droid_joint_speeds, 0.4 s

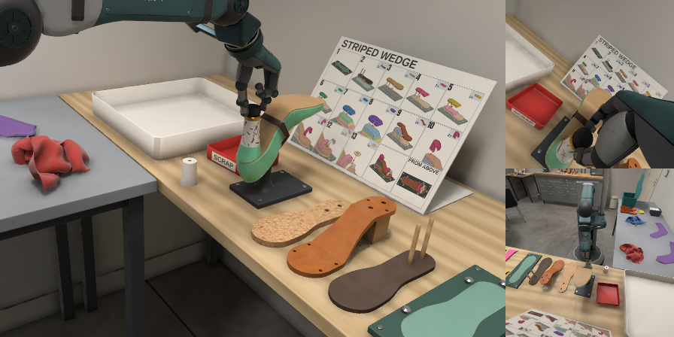R joints 8 37 59 46 10, 767 -74 1000, 3 10 -99, 96 -27 1, 19, tips 12 24 124, 15 71 125, 6 44 74. Torso joints 474. Camera -37 -565 1326, 77 46 -44, 54 -84 8

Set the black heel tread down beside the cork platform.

[0.00, 0.00, 0.00, 0.00, 0.00, 0.87, 0.000, 0.014, 0.000, 0.001, -0.012, 0.000, 0.000, 0.000, 0.000, 0.000]
